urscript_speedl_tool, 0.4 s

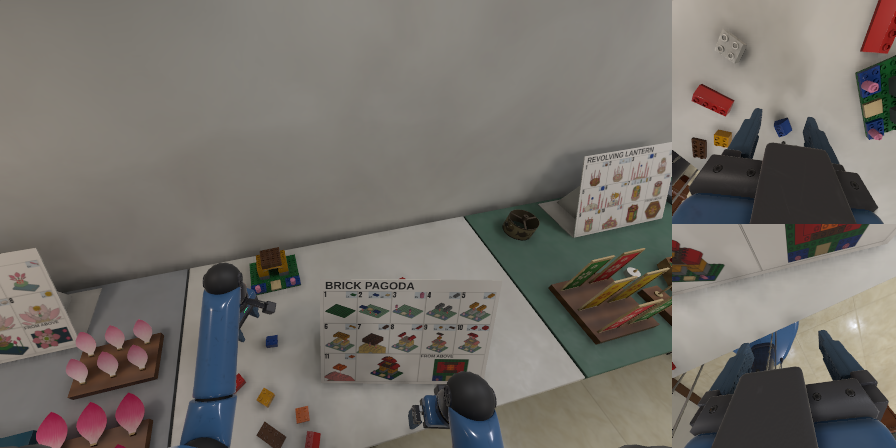R 221 774 122, 0 100 0, 100 0 -3, 94. L -239 759 337, 0 100 1, 36 0 93, 60. Base. Camera 846, 0 73 68, 100 0 0

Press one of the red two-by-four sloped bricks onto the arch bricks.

speedl(in_tool([0.000, 0.000, 0.000, 0.00, 0.00, 0.00]), a=5) # right
rq_move(0) # right
speedl(in_tool([-0.052, -0.247, 0.048, -0.01, -0.01, 0.67]), a=5) # left
rq_move(91) # left
set_base([0.000, 0.000, 0.000])
